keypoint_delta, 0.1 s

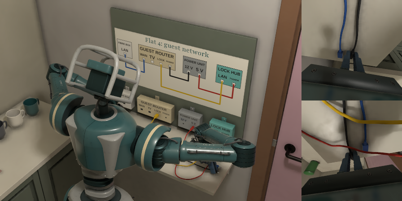R 261 1258 1277, 27 95 -16, 49 1 87, 11. L -261 1259 1610, -25 95 18, -58 0 -82, 12. Base. Camera 1284, -1 56 83, 100 2 0

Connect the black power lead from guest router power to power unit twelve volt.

R486471498511501518496501501 L507471483511500519501500497 B500500500
